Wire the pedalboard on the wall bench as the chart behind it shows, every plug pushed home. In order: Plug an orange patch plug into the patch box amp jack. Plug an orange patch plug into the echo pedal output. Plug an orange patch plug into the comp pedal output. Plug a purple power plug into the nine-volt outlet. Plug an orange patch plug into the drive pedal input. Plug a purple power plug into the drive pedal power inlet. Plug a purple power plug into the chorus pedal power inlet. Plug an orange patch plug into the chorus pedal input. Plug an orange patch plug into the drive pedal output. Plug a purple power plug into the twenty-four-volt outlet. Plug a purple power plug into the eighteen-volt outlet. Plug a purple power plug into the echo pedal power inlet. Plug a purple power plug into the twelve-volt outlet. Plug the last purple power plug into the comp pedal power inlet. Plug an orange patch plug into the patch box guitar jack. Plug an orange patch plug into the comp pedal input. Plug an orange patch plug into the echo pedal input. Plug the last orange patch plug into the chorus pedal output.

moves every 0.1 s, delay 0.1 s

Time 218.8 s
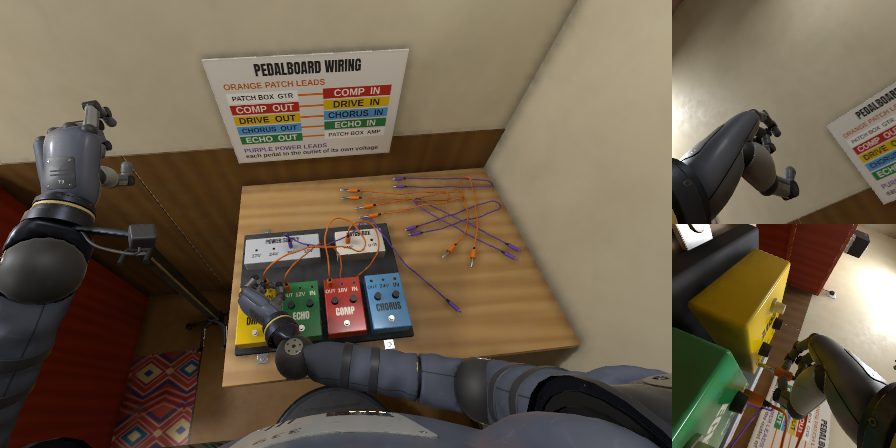C555 R458667317505535594400499506002t519534606i519557608m507545562r490544555l478543550e557635259 L415582336490551586506586450033t516486610i515420610m506457574r490460566l479461560e389616219 E494555

hold
R501502500
R503504501
R503505501
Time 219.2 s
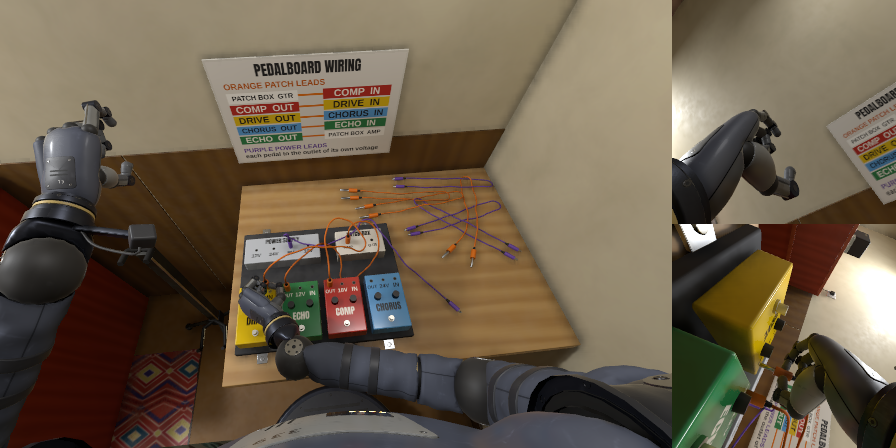C555 R458667317505535594400499506002t519534606i519557608m507545562r490544555l478543550e558635259 L415582336490551586506586450033t516486610i515420610m506457574r490460566l479461560e389616219 E494555

R502505501
R501506500t500510496i501490494m500500501l500499501
R502508500t501512494i502488492
R502508501t502514493i503486491r500499500
